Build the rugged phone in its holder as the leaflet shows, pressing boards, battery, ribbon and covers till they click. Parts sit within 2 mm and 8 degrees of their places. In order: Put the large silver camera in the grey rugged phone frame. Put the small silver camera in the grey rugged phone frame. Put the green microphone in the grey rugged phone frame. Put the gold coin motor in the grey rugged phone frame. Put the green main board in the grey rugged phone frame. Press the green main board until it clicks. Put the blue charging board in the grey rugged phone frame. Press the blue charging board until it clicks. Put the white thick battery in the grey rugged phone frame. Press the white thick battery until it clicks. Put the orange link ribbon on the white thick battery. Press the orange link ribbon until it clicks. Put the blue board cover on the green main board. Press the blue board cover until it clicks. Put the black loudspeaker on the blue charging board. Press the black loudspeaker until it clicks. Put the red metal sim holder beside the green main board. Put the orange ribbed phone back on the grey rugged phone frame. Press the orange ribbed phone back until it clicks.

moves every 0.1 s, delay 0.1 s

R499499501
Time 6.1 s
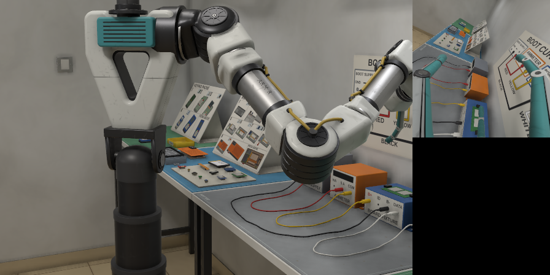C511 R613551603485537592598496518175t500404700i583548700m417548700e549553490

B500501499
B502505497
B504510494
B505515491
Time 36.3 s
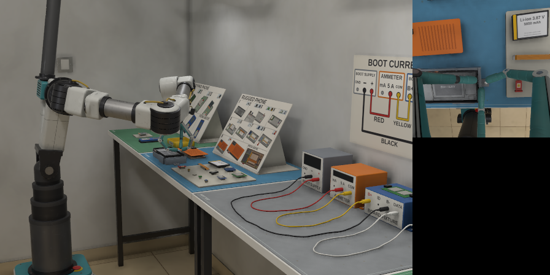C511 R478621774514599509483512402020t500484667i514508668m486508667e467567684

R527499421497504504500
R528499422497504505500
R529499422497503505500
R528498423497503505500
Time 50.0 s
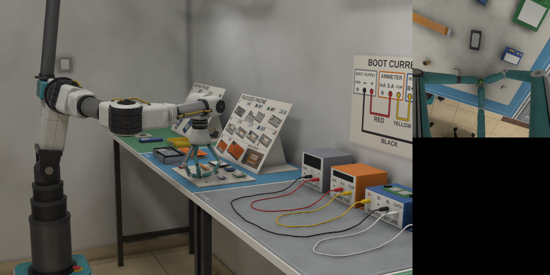C511 R497632713500600500524500403016t500485668i512507667m488507667e441561644

hold
Rt500505500i496498500m504498500
Rt500505500i499500500m504498500
Rt500502498i497498498m502499498
Rt500503497i495497497m504497497
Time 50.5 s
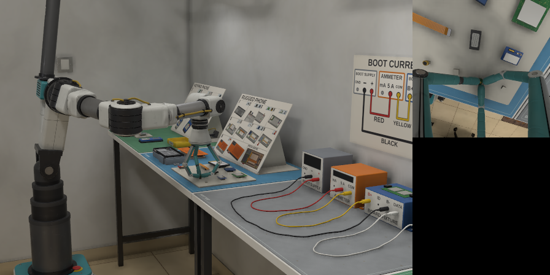C511 R497632713500600500524500403007t500491668i509505668m491505668e440561644

R499498501
R499495501500501500500
R499490501
R499486500
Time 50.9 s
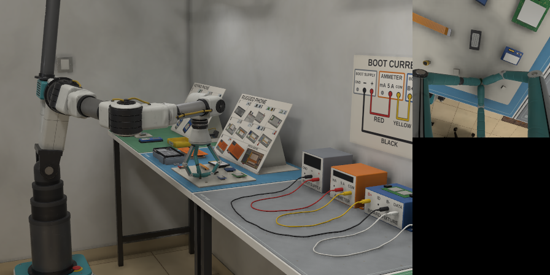C511 R497632713500600500524500403006t500491666i508505667m491504667e441561644

R499484500m504499498
R499485501
R499488501
hold
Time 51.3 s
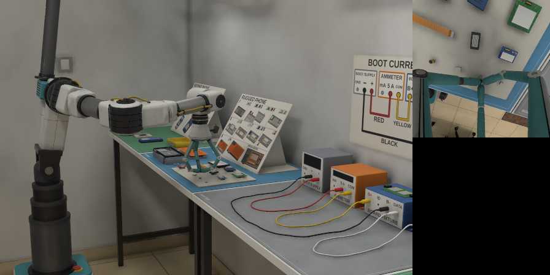C511 R497627713500600500523500403006t500491666i509505667m492504667e441560644

hold
hold
R497492504499502500500
R494487509499506501500
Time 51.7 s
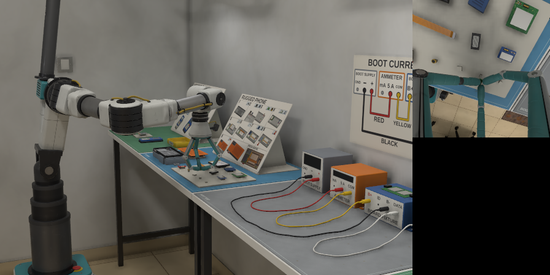C511 R497626713500600500523500403006t500491666i509505667m491504667e441560644

R489485519499511502500
R483488529499517503500
R477492541497524504500
R471496550496530505500
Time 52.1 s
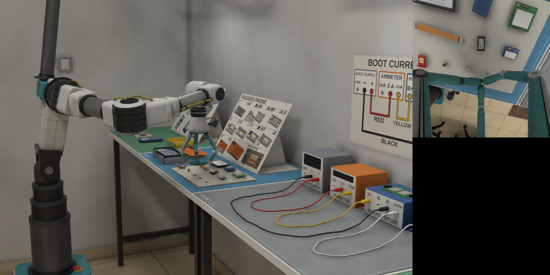C511 R494622718498600499511500401006t500491666i509505667m491504667e444560647

R467498558495535505500e530505536
R464499563494538505500e532507543
R463498565493540505500e532508549
R462499566492540505500e531507554
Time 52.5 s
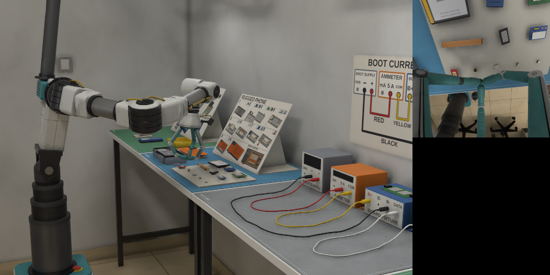C511 R483621738491599496471493405006t500491666i509505667m491504667e455562660

R463499565491540504500e528499554
R464499563491539504500e524496554
R468499556492535503500e519491550
R472500548492530503500e515492544
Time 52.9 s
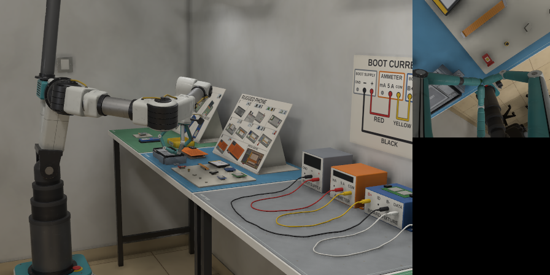C511 R469621761482598492430482431006t500491666i509505667m491504667e466563681

R478503537494523502500
R483506528496517501500
R489509516498510501500
R494510508499505500500
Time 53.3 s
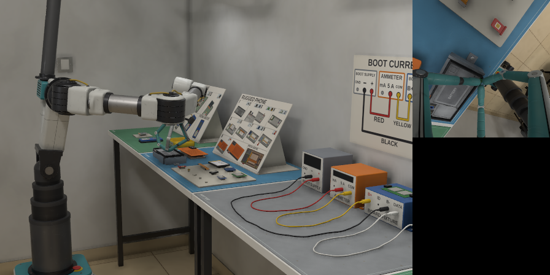C511 R461622776477597490413475458006t500491666i509505667m491504667e471561695

hold
R499503501500501500500
hold
hold
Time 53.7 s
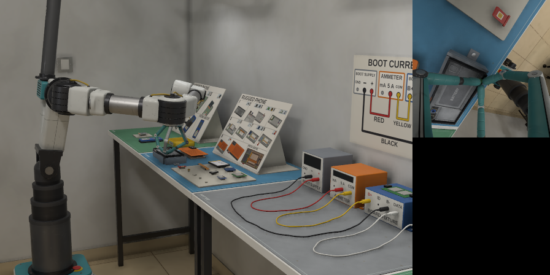C511 R460625778476597490411474462006t500491666i509505667m491504667e471562697

hold
R498501501500501499500
R498502501499503499500
R498503501
R498503501
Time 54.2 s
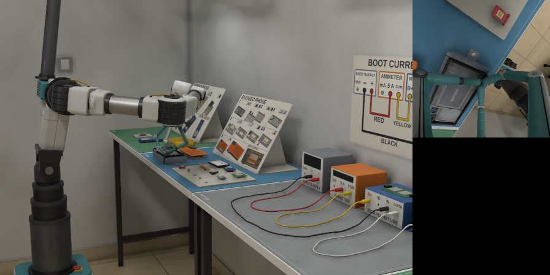C511 R459626778476597490410474464006t500491666i509505667m491504667e471563697

hold
Ri496497497m505499498
R499499500
hold
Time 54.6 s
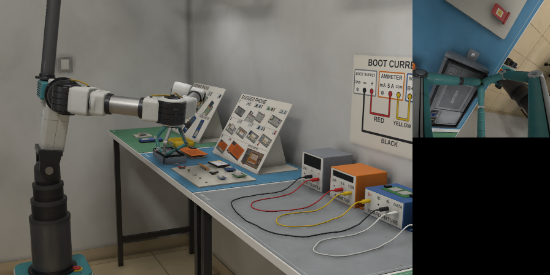C511 R459627778476597490410474465006t500491666i509505667m492504667e471563697

hold
Rt500501500i498498499m502499499
Rt500501500i499500500m500499500
Rt500499500i501501500m499501500
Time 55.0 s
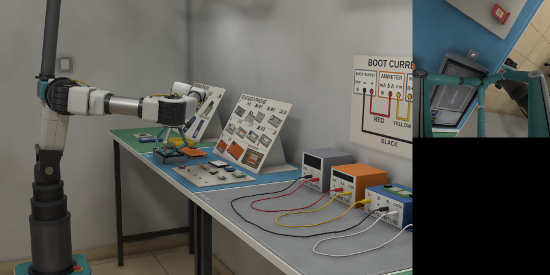C511 R459627778476597490410474465006t500491666i509505667m492505667e471563697

Rt500498500i502501500m498501500
Rt500497500
Ri502501500m498501500
Rt500498500i501501500
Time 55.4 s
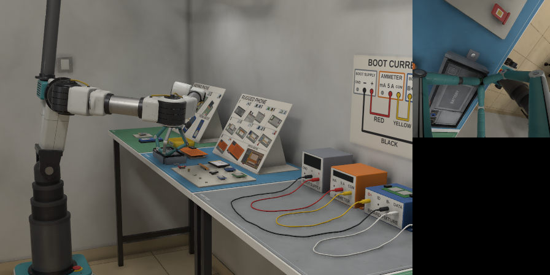C511 R459627778476597490410474465010t500489667i510505667m490505667e471563697

hold
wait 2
R499492500t500499500i501501500m499501500
R501486497500499499500
R506483489502495498500
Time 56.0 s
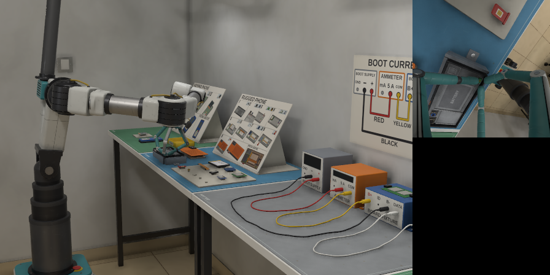C511 R459626778476597490410474465013t500487667i511506667m489506667e471563697

R513485479504489497500
R522490464506482495500
R530494452508477493500
R535498443508473492500
